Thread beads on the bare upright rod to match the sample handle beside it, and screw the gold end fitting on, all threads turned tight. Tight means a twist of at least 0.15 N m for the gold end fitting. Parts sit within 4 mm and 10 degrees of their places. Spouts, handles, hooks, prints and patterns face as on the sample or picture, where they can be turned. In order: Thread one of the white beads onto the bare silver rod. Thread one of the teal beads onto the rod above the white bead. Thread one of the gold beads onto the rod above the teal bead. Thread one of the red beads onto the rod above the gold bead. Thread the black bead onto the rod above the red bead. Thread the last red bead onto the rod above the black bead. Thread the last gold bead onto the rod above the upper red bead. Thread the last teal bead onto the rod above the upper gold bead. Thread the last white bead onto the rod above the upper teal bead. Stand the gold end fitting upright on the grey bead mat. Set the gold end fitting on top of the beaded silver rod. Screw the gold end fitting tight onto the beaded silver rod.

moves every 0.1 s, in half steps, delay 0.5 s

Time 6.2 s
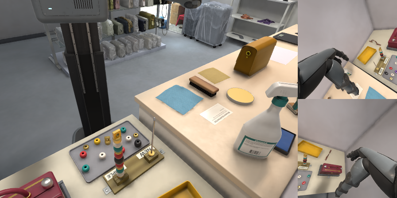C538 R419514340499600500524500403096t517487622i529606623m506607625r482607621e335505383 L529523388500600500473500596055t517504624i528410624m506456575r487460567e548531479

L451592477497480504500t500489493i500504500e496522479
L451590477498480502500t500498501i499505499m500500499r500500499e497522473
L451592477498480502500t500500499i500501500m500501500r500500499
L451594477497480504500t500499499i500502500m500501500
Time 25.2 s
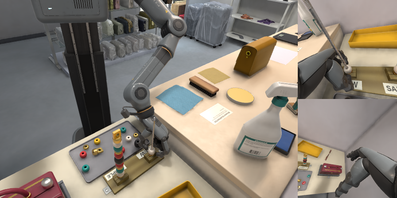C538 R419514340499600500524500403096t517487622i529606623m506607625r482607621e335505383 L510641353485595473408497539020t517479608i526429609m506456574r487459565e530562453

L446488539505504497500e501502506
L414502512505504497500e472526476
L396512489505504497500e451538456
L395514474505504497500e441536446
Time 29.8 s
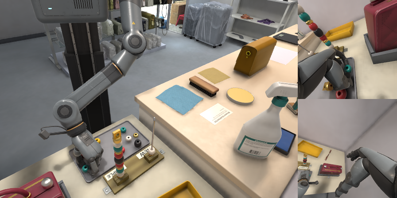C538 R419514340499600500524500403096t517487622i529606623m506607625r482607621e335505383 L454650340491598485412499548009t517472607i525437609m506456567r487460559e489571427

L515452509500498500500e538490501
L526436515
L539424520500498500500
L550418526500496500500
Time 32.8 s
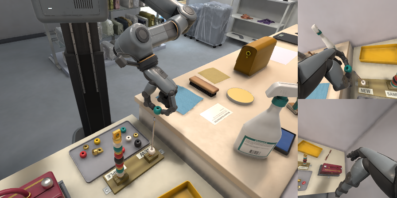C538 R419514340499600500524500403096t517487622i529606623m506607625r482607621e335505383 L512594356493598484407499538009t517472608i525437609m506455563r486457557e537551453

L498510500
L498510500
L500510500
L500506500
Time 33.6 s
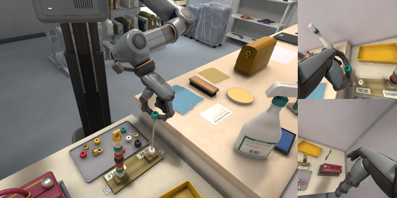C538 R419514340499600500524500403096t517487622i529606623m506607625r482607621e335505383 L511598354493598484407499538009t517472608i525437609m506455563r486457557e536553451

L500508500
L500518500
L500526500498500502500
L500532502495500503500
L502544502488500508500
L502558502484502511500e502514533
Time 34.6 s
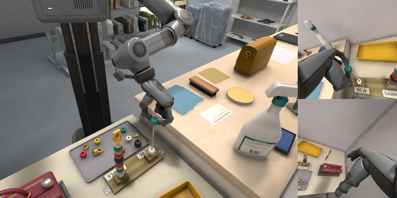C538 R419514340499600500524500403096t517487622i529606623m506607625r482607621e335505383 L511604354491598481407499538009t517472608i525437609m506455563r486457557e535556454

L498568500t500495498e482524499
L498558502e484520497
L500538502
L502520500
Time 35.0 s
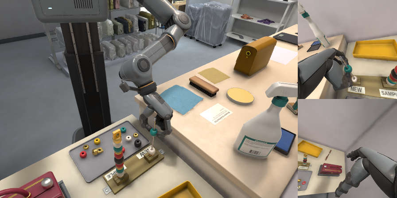C538 R419514340499600500524500403096t517487622i529606623m506607625r482607621e335505383 L511622354485595473408497539009t517472608i525437609m506455563r486457557e533561458

L500508500
hold
hold
hold
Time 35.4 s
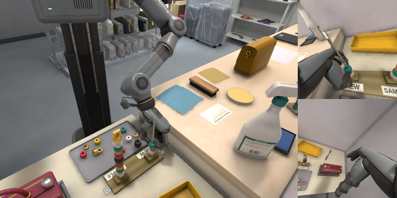C538 R419514340499600500524500403096t517487622i529606623m506607625r482607621e335505383 L511635354486595473408497539009t516472607i525437609m506455563r486457557e529565457

L502502500
Lt502496499i500505498
Lt501499500i500502500
Lt500501500i500499500
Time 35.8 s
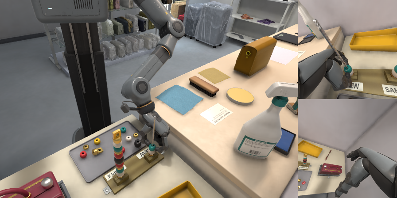C538 R419514340500600500524500403096t517487622i529606623m506607625r482607621e335505383 L511636354486595473408497539009t516472607i525437608m506455563r486457557e529565457

Li500499500
Lt499502500i500498500
Lt499503500
Lt500506501i501494500m500500502r500501501
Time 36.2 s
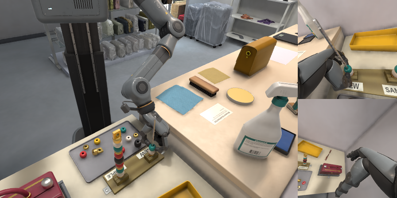C538 R419514340499600500524500403096t517487622i529606623m506607625r482607621e335505383 L511636354486595473408497539009t517472607i525437609m506455563r486457557e529565457

Lt501504500m500500506r500501505
Lr500503506
Lm500500506r500502506
Lm500500505r500501505
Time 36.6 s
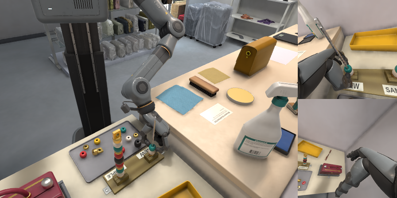C538 R419514340499600500524500403096t517487622i529606623m506607625r482607621e335505383 L511636354486595473408497539013t516475607i526435609m506455563r486457557e529565457

Lm500501505
L500498502
L504496509r500500501
L508498522m500500501
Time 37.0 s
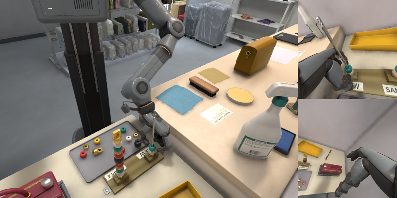C538 R419514340499600500524500403096t517487622i529606623m506607625r482607621e336505383 L511636354486595473408497539020t517478608i526429609m506455568r487460562e529565457

L500504543504506499500
L484512562511514498500
L466522575515520497500e516488534
L455526577517524497500e513490529
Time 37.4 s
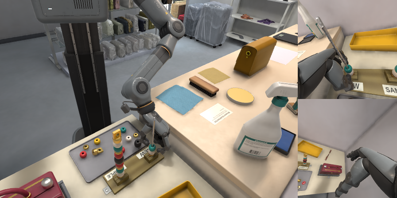C538 R419514340499600500524500403096t517487622i529606623m506607625r482607621e336505383 L511636354486595473408497539019t517478607i526429609m506456574r487460566e529565458

L454526573517524497500e509494526
L460524564515520497500e505498519
L471518545511514498500e504498513
L483512527506510499500
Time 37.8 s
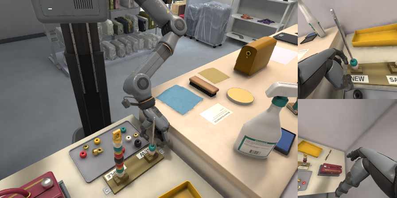C538 R419514340499600500524500403096t517487622i529606623m506607625r482607621e335505383 L509637365485597479411496545019t517478607i526429609m506456575r487460566e533563465

L492504513
hold
hold
hold
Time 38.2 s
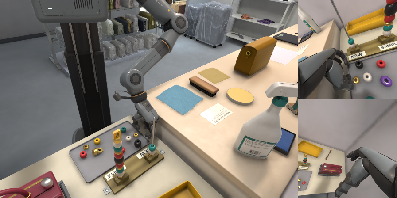C538 R419514340499600500524500403096t517487622i529606623m506607625r482607621e335505383 L499643381486599493419492559019t517478607i526429609m506456575r487460566e534563469

hold
L495506495t501499500i500501500
L488512490t501497500i500503499m500500499r500500499
L484518487502502498500t500498500i500502500m500500501r500500501
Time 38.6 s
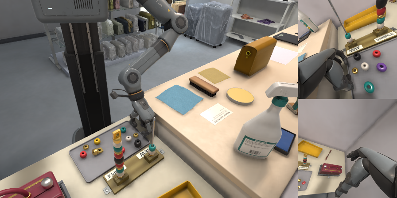C538 R419514340499600500524500403096t517487622i529606623m506607625r482607621e335505383 L498644383485599495421492560019t517478607i526429609m506456575r487460566e534563470

L488520490i500501500m500500501r500499500
L493520495500500500500t500497499i500503499m500500498r500500499
L498518500t500501500i500501500m500500499r500500501
L500510502t500499500i500503500m500500499r500500499
Lt500500501i500499501m500500501r500500501
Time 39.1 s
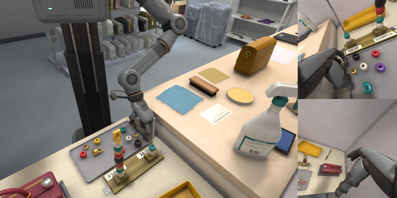C538 R419514340499600500524500403096t517487622i529606623m506607625r482607621e335505383 L496646381486599495421492561016t518477607i526431609m506456575r487460566e532565468

L500500500
hold
Lt500497500i500503500
Lt500495500i500505500
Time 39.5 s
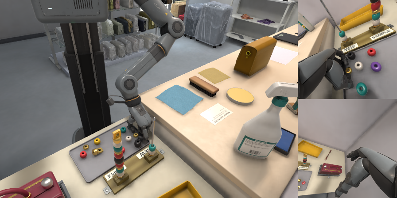C538 R419514340499600500524500403096t517487622i529606623m506607625r482607621e335505383 L495650380486599496421491561014t517476607i526433608m506456574r487460567e530567467

Li500505500
Li500505500
Lt500502499i500501499
Lt500500498i500502498m500500499r500500499
Lt501497498i500504498m500500497r500500497
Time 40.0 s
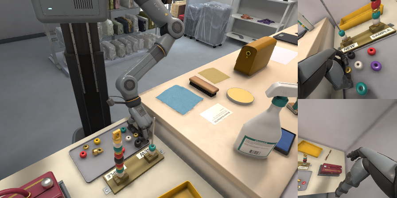C538 R419514340499600500524500403096t517487622i529606623m506607625r482607621e335505383 L495650380486599495421492561010t517473608i526435609m506456575r487460567e530567467

Lt501495498i500506498
Lm500500497r500500497
Lt501494498m500500497r500500497
Li500506498m500500497r500500497
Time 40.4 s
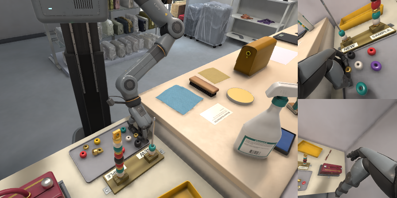C538 R419514340499600500524500403096t517487622i529606623m506607625r482607621e335505383 L495650380486599495421492561009t517472608i525438609m506456575r487460567e530567467

Lt501495499i500505498m500500497r500500497
Lt501497499i500503499m500500497r500500497
Lt501498499m500500497r500499498
Lm500500499
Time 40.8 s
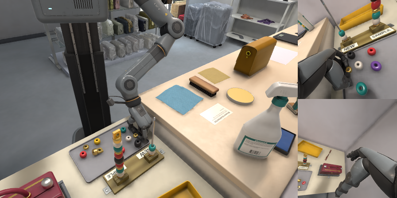C538 R419514340499600500524500403096t517487622i529606623m506607625r482607621e335505383 L495650380486599495421492561007t517471607i525439608m506456571r487460563e530567467

Lr500499500
L500500500m500500501
L500490500
L500476498
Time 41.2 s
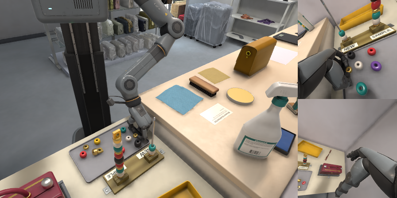C538 R419514340499600500524500403096t517487622i529606623m506607625r482607621e335505383 L495650380486599495421492561007t517471607i525439609m506456566r487459559e530567467

L505454493500498500500
L511432486500494500500e520474492
L517418475500490500500e521470486
L520412469500488500500t501497499i500503499r500500501e517472483
L522410468500488500500t501496499i500504499e516474481
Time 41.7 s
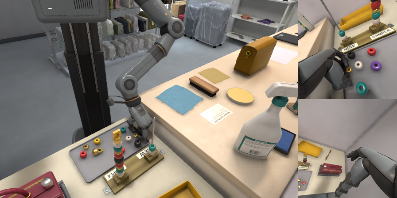C538 R419514340499600500524500403096t517487622i529606623m506607625r482607621e335505383 L495648380486599495421492561007t517471607i525439609m506456567r487459559e531566467

L522410468502488500500i500505498m500500499r500500499e512474478
L523410466502488500500t501495498m500499498r500499498e511476476
L523412466500488498500t501494498i500505497r500499498e509476473
L525414464500488498500i499506497m500499498r500499498e507476471
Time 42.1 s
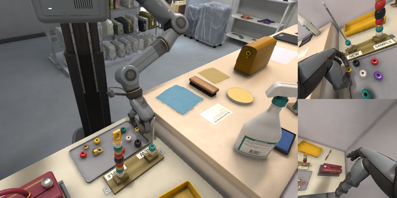C538 R419514340499600500524500403096t517487622i529606623m506607625r482607621e335505383 L498633376486599494418492556007t517471607i525439609m506456567r487458559e535560465

L527416462500488500500
L528428458500490500500
L529446457500490500500i500505498m500500499
L525470464500492500500t501496498i500503498
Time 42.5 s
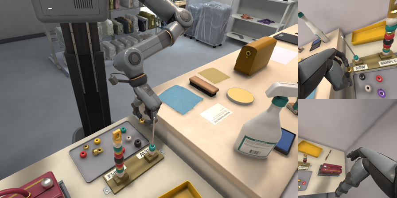C538 R419514340499600500524500403096t517487622i529606623m506607625r482607621e335505383 L503613369486599493413491548007t517471608i525440609m506455565r487458558e538555460

L517486475t501497499i500503499m500501501r500501501
L508496487m500501503r500501502
Lr500501502
Lm500500502r500500502
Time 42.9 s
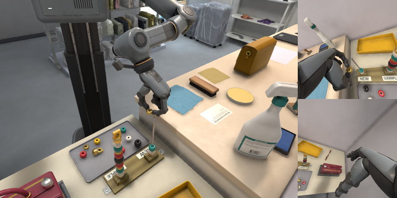C538 R419514340499600500524500403096t517487622i529606623m506607625r482607621e335505383 L509597360487599492409491541007t517471608i525440609m506455564r486457557e538551453

hold
hold
hold
L497506495
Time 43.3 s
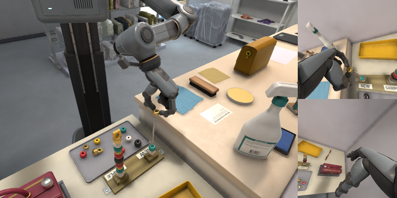C538 R419514340499600500524500403096t517487622i529606623m506607625r482607621e335505383 L512594356487599492408491538007t517471608i525440609m506456566r487458558e537550451

L493510493
L493512495
L496514497
L498514500
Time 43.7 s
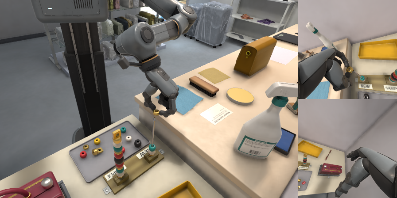C538 R419514340499600500524500403096t517487622i529606623m506607625r482607621e335505383 L512594356487599492408491538007t517471608i525440609m506456567r487458560e537550451

L500514500
L500520500498498502500
L500528502495498503500
L502540502488498508500e504510523
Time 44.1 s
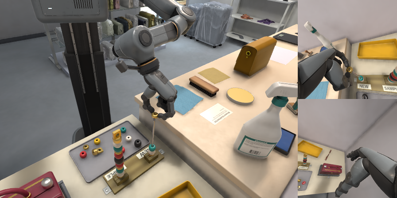C538 R419514340499600500524500403096t517487622i529606623m506607625r482607621e335505383 L511596354487599492408491538007t517471608i525440609m506456567r487458560e536551450

L502552502482498511500e504514533
L502562502482498511500i500503498m500500501e498520532
L501568504486498508500e493524525
L500572502493498505500e487526514
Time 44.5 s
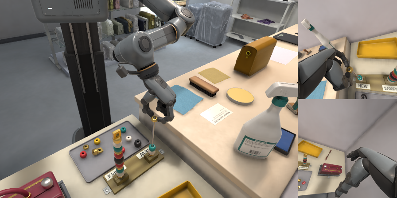C538 R419514340499600500524500403096t517487622i529606623m506607625r482607621e335505383 L511601354486599490408491538007t517471608i525440609m506456567r487458560e535553451

L498574500e483526505
L500564498e484520499
L500552500t501496498m500500499
L500534500r500500499
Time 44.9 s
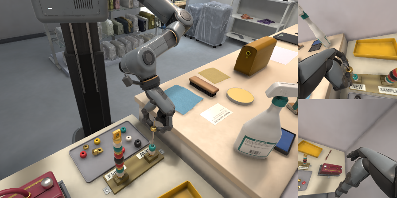C538 R419514340499600500524500403096t517487622i529606623m506607625r482607621e335505383 L511614354480595478408489538007t517471608i525440609m506456567r487458560e535557457

L502520502t501497499
Lr500501500
L500502500
Lm500500501r500500501
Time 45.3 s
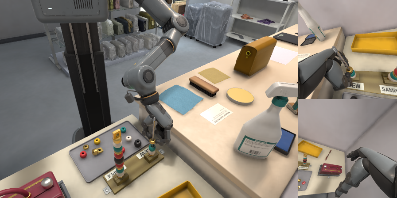C538 R419514340499600500524500403096t517487622i529606623m506607625r482607621e335505383 L511629354479595478408488538007t517471608i525440609m506456567r487458560e532562457

hold
hold
hold
hold
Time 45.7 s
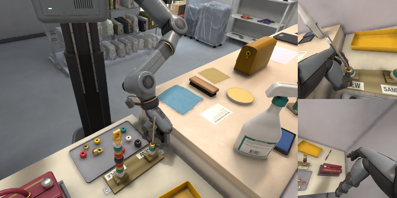C538 R419514340499600500524500403096t517487622i529606623m506607625r482607621e335505383 L511631354479595478408488538007t517471608i525440609m506456567r487459559e531563457

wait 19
Lt501498499i500502499
Lt500499500i500501500
Lt500501500i500499500
Lt500502500i500498500
Lt500503500i500497500
Lt500505500i501494500m500500502r500501502
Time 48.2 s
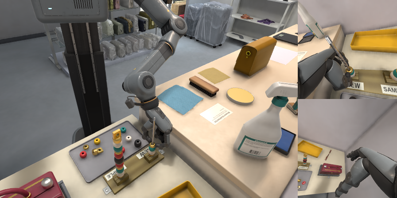C538 R419514340499600500524500403096t517487622i529606623m506607625r482607621e335505383 L511631354479595478408488538007t517471608i525440609m506456568r487458560e531563457

Lt500507501i501491500m500501504r500501504
Lt500504500m500501505r500501505
Lm500500504
Lm500500503r500500503
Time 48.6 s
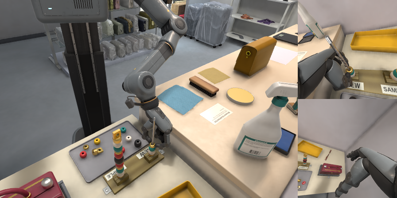C538 R419514340499600500524500403096t517487622i529606623m506607625r482607621e335505383 L511631354479595478408488538009t517473608i525439609m506456568r487458560e531563457

hold
Lm500500501
L499498504
L498496512500498498500
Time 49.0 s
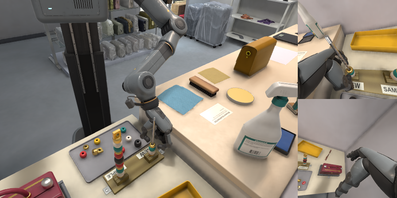C538 R419514340499600500524500403096t517487622i529606623m506607625r482607621e335505383 L511631354479595478408488538019t517479608i526430609m506457572r487460564e531563457

L494494523503494496500
L482496541505488495500
L468504551507484493500
L447520545510480490500e472528489
L429536531512478488500e449538466
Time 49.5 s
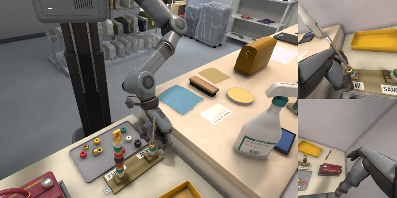C538 R419514340499600500524500403096t517487622i529606623m506607625r482607621e335505383 L511630355479595478408489537019t517479608i526429609m506456575r487460567e531563458

L421542510512476488500e430544450
L420542493512478488500e419542442
L428536484510480490500e419530442
L442528483508484491500
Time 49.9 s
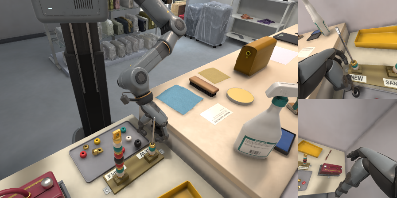C538 R419514340499600500524500403096t517487622i529606623m506607625r482607621e336505383 L506631364485597480404491528019t517479608i526429609m506456575r487460567e528567459

L462518487505488495500
L479510494505494497500
L493504497
L498502500500500500500
